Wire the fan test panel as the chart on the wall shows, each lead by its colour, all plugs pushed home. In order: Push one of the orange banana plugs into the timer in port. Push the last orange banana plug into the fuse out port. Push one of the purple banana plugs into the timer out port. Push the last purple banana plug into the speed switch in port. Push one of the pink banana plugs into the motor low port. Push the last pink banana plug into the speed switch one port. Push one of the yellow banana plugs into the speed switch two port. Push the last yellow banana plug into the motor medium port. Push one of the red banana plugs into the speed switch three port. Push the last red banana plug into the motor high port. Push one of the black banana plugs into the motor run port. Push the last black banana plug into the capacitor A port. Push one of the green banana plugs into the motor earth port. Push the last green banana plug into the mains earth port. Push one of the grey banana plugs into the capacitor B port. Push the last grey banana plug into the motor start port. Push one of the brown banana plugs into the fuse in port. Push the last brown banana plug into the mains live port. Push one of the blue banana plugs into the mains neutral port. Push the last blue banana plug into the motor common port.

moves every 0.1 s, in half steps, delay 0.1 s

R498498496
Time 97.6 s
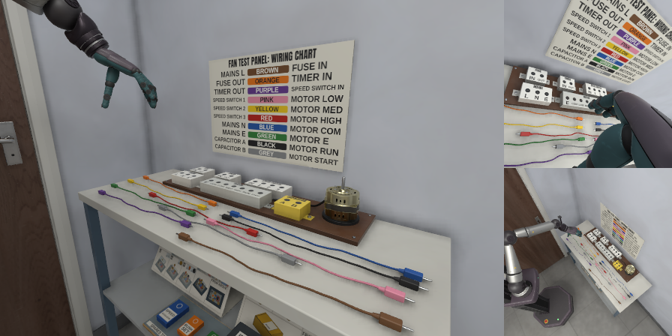C515 R417501427500600500591500542096t515488623i521606624m504606625r487607622l472604602e346417344

Rm500498500
Ri498500500m500481499r500489501l500498501
Ri496500500m500456485r500458494l502476507
Ri495500500m502445462r502437467l506446496
R500498498m502460457r503450448l507439468
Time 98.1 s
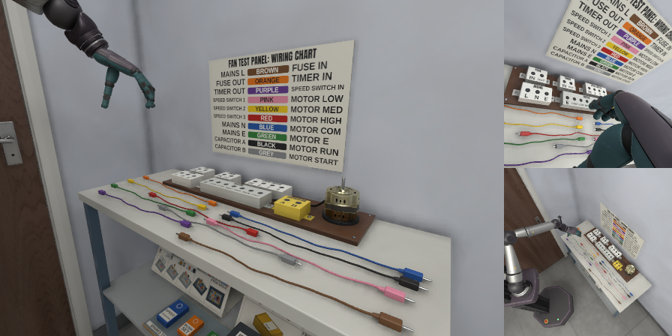C515 R417501427500600500591500542091t515488623i519605624m504583622r487589622l472597606e346417344

Ri498500500m502483470l505462455
Rl501489465
Rm500499494l500500486
Rm500500495r500501495l501500495
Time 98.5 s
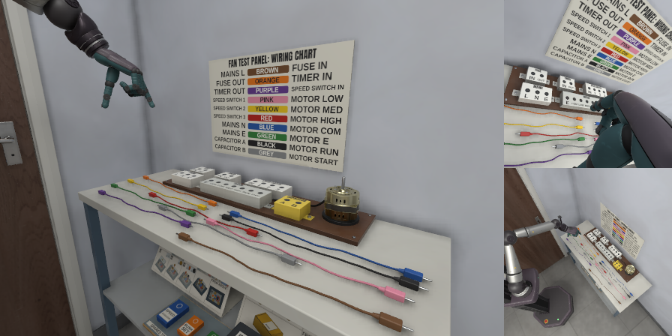C515 R417501427500600500591500542072t515488623i516605624m506544579r490539571l479537566e346417344

Rl501501497 B503500504
Rr500500498l501501499 B510502515
Rr500500499l500501499 B519504530
B528505545
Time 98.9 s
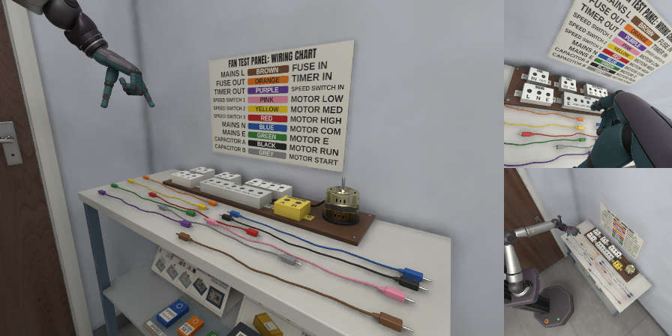C515 R415501429500600500590500544072t515488623i515606624m506544574r490540567l479538560e347417345

B535507556
B541509564
B544510570
B545510572
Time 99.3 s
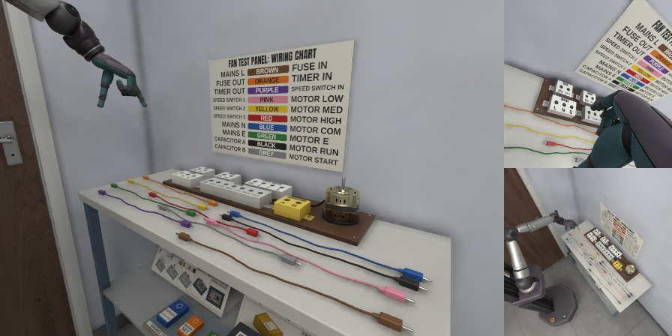C515 R402501447500600500582500557072t515488623i515606624m506544574r490540566l479539560e347417353

B544509570
B541509565
B536508557
B528506546
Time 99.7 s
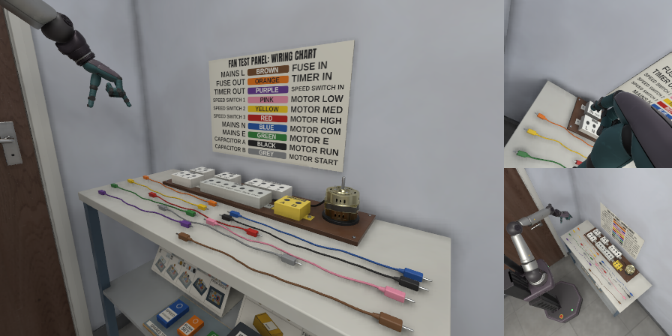C515 R380502468500600500568500573072t515488623i515606624m506544574r490540566l479539560e346417364

B520503533
B511502518
hold
R500498496
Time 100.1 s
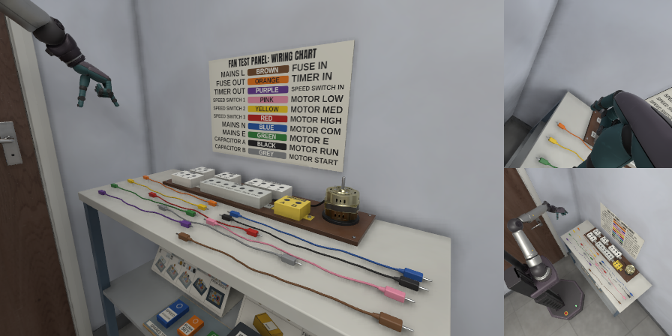C515 R367501476500600500560500580072t515488623i515606624m506544574r490540566l479539560e344417369

hold
hold
hold
R521496488495500494500t500511501i500489501
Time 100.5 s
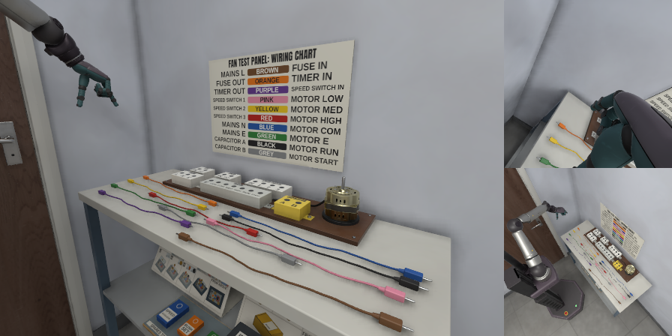C515 R367501475500600500560500580072t515488623i515606624m506544574r490540566l479539560e344417369

R544492476489502487500
R574486460485502483500t500514501i500486501
R594484452486502481500t500512500i500487500
R607484445484502481500t500513500i500487500
